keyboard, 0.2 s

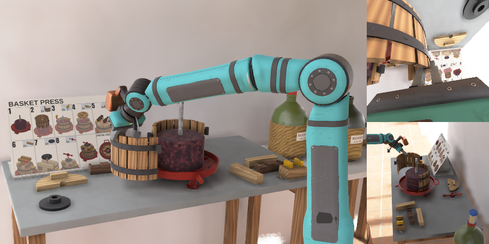R -211 452 1502, -42 75 52, -78 0 -63, 14. Base. Camera 660, 1 26 97, 100 -4 0

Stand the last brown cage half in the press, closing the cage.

> d29 r17 s5 q8 x14
